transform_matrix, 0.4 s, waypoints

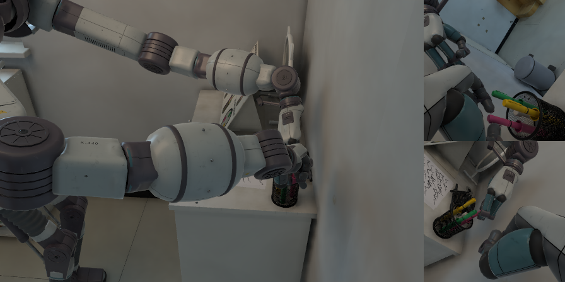R 867 -346 208, 43 -2 -90, 38 91 16, 0, tips 50 76 107, 25 70 156, 8 57 109. L 904 -175 147, 36 -22 -91, 31 95 -11, 10, tips 24 -36 133, 26 -80 135, 9 -54 92. Base. Camera 612 -1067 864, 3 82 -57, 100 -5 -2
right matrix: -0.820 0.381 0.428 0.867 0.413 0.910 -0.018 -0.346 -0.397 0.162 -0.904 0.208; gripper: 0.000; thumb: 0.050 0.076 0.107; index: 0.025 0.070 0.156; middle: 0.008 0.057 0.109
left matrix: -0.882 0.308 0.355 0.904 0.242 0.945 -0.219 -0.175 -0.403 -0.107 -0.909 0.147; gripper: 0.010; thumb: 0.024 -0.036 0.133; index: 0.026 -0.080 0.135; middle: 0.009 -0.054 0.092
base: 0.000 0.000 0.000

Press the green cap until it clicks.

right matrix: -0.820 0.381 0.428 0.867 0.414 0.910 -0.018 -0.344 -0.396 0.162 -0.904 0.208; thumb: 0.031 0.055 0.103; index: 0.026 0.059 0.154; middle: 0.009 0.055 0.093
left matrix: -0.882 0.308 0.356 0.904 0.242 0.945 -0.219 -0.174 -0.403 -0.107 -0.909 0.151; thumb: 0.025 -0.037 0.134
